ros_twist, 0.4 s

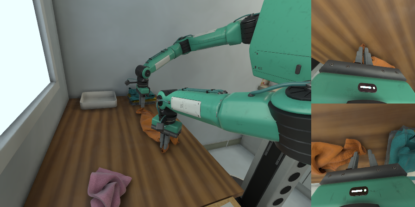R 589 -397 828, -1 -1 -100, 21 -98 1, 30. L 536 -13 818, -1 0 -100, 75 -66 0, 6. Base. Camera 697 457 1227, -21 -89 -41, -98 19 8

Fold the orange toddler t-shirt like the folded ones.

right_twist: {linear: {x: -0.042, y: 0.039, z: 0.114}, angular: {x: 0.00, y: 0.00, z: 0.58}}
right_gripper: {position: 0.033}
left_twist: {linear: {x: 0.000, y: 0.000, z: 0.000}, angular: {x: 0.00, y: 0.00, z: 0.00}}
left_gripper: {position: 0.007}
cmd_vel: {linear: {x: 0.000, y: 0.000}, angular: {z: 0.000}}
